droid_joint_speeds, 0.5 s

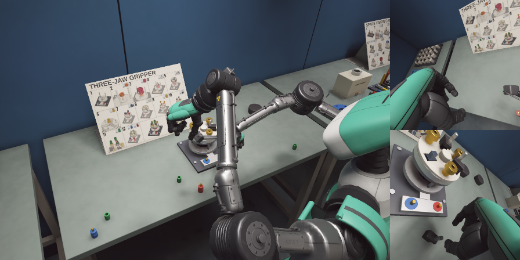R joints 122 -2 -101 77 88 -116 124, 500 26 90, -16 -11 -98, 56 -83 1, 17, tips 15 24 124, 15 69 125, 6 43 74, -10 40 66, -22 39 60. L joints 145 55 -90 97 86 -100 54, 526 262 326, 1 0 -100, -96 -27 -1, 15, tips 15 -26 124, 15 -68 126, 6 -43 74, -10 -40 66, -22 -39 60. Torso joints 163. Base. Camera 107 734 840, 49 -61 -62, -77 -64 2

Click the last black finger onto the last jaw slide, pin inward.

[-0.02, -0.13, -0.08, -0.20, 0.08, 0.01, 0.04, 0.83, 0.000, 0.000, 0.000, 0.000, 0.000, 0.000, 0.000, 0.000, 0.000, 0.000, 0.000, 0.000, 0.000, 0.000, 0.000, 0.04, 0.05, 0.00, 0.00, -0.02, -0.06, 0.04, 0.85, 0.000, 0.000, 0.000, 0.000, 0.000, 0.000, 0.000, 0.000, 0.000, 0.000, 0.000, 0.000, 0.000, 0.000, 0.000, -0.002, 0.000, 0.000, 0.000]
